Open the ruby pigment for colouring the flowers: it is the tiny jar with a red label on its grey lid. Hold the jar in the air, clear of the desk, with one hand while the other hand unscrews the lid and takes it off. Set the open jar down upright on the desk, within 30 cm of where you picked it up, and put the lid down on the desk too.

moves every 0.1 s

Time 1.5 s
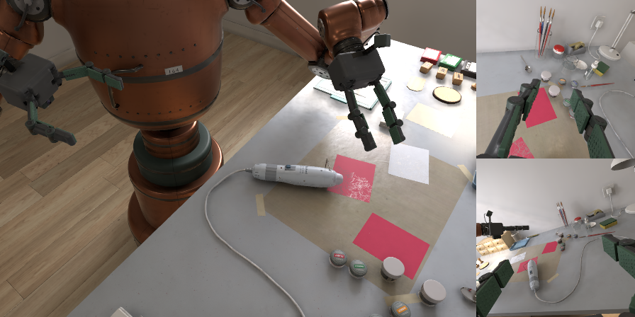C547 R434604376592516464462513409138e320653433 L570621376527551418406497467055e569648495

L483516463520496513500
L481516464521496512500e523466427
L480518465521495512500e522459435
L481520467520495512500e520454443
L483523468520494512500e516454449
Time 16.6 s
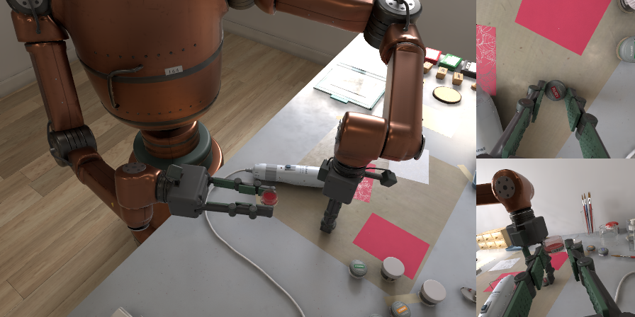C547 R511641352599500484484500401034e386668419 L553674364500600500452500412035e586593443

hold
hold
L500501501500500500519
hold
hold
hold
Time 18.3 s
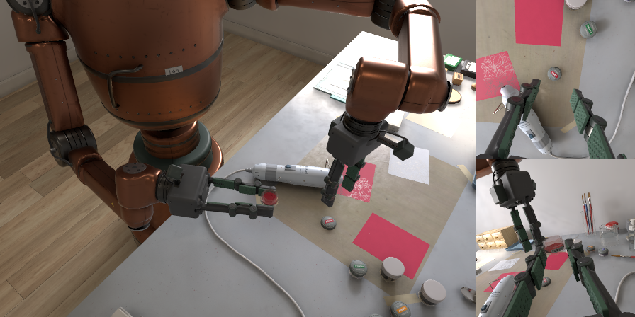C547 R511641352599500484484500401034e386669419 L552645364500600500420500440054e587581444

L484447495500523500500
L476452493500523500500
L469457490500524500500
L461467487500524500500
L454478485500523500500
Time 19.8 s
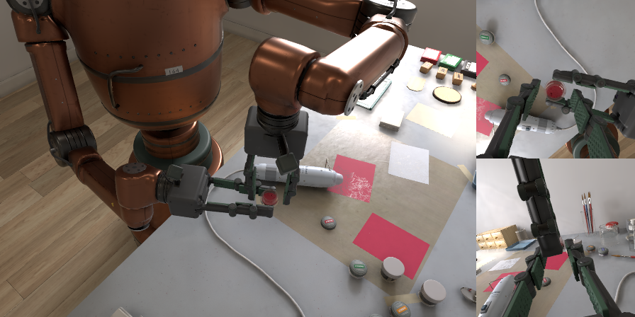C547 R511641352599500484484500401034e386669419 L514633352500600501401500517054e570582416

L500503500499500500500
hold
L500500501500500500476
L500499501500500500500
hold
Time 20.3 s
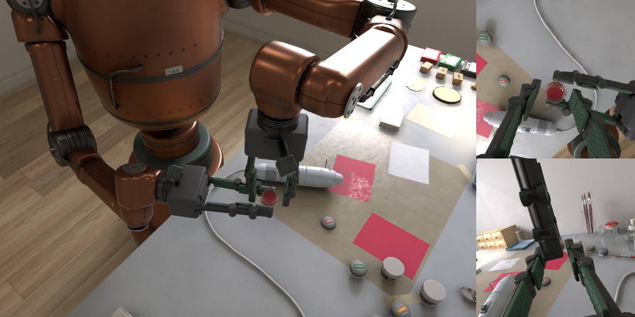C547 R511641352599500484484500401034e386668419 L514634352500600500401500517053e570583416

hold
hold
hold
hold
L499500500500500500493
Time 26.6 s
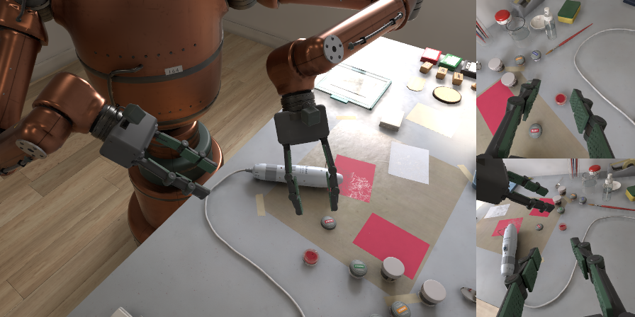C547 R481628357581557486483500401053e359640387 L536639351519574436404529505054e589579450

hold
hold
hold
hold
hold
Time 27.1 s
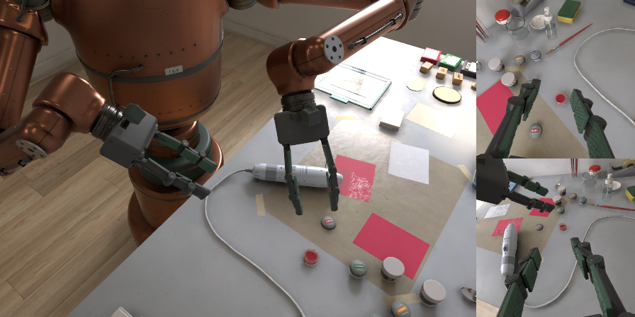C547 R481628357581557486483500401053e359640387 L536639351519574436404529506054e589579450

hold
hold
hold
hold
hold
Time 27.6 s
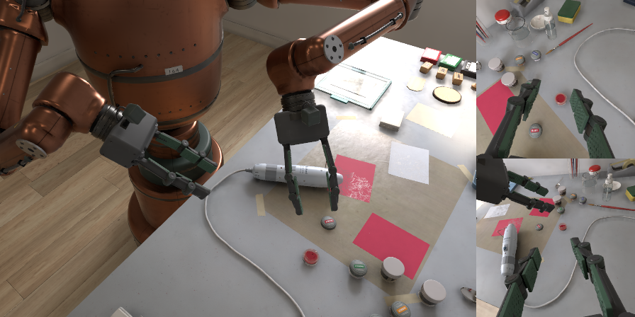C547 R481628357581557486483500401053e359640387 L536639351519574436404529506054e589579450

done
